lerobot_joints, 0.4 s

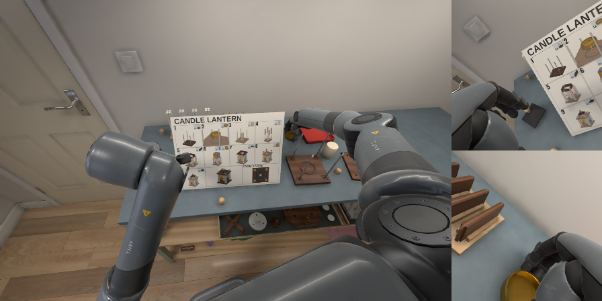R joints 53 59 -89 40 118 -20 -10, 637 -583 19, 0 0 -100, 98 -18 0, 53, tips 17 13 123, 27 82 124, 6 84 124, -15 78 121. L joints 15 1 -41 132 -17 -115 35, 436 42 276, 0 0 -100, -100 0 0, 96, tips 17 13 122, 29 -106 123, 6 -107 125, -18 -107 121. Torso joints 782. Base. Camera 123 -28 683, 61 -23 -76, -35 -94 0
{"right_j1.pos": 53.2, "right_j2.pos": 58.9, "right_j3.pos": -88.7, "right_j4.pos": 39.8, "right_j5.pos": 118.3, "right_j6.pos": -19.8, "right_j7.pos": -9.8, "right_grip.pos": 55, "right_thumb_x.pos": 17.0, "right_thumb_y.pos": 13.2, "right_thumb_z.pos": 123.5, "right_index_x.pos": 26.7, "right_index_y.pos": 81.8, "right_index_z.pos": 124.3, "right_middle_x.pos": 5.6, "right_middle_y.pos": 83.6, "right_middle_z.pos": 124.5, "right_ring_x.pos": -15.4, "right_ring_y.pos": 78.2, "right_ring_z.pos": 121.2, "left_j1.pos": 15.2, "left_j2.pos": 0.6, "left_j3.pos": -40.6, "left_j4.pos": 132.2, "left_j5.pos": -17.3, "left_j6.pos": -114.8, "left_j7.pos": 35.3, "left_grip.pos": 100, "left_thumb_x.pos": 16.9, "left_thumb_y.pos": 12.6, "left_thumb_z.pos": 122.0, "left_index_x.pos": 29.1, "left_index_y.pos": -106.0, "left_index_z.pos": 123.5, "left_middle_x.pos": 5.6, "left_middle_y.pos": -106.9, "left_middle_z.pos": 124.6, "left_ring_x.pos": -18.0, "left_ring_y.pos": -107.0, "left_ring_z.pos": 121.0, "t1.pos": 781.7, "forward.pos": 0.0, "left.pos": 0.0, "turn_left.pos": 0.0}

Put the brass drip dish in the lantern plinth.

{"right_j1.pos": 53.1, "right_j2.pos": 58.4, "right_j3.pos": -88.5, "right_j4.pos": 39.0, "right_j5.pos": 118.9, "right_j6.pos": -20.0, "right_j7.pos": -10.6, "right_grip.pos": 40, "right_thumb_x.pos": 17.8, "right_thumb_y.pos": 25.3, "right_thumb_z.pos": 122.6, "right_index_x.pos": 25.7, "right_index_y.pos": 73.6, "right_index_z.pos": 123.8, "right_middle_x.pos": 5.6, "right_middle_y.pos": 77.4, "right_middle_z.pos": 123.8, "right_ring_x.pos": -15.4, "right_ring_y.pos": 75.5, "right_ring_z.pos": 121.2, "left_j1.pos": 15.0, "left_j2.pos": 0.7, "left_j3.pos": -40.6, "left_j4.pos": 132.1, "left_j5.pos": -17.3, "left_j6.pos": -114.6, "left_j7.pos": 35.3, "left_grip.pos": 100, "left_thumb_x.pos": 16.9, "left_thumb_y.pos": 12.6, "left_thumb_z.pos": 122.0, "left_index_x.pos": 29.1, "left_index_y.pos": -106.0, "left_index_z.pos": 123.5, "left_middle_x.pos": 5.6, "left_middle_y.pos": -106.9, "left_middle_z.pos": 124.6, "left_ring_x.pos": -18.0, "left_ring_y.pos": -107.0, "left_ring_z.pos": 121.0, "t1.pos": 786.3, "forward.pos": -0.1, "left.pos": 0.0, "turn_left.pos": 0.0}
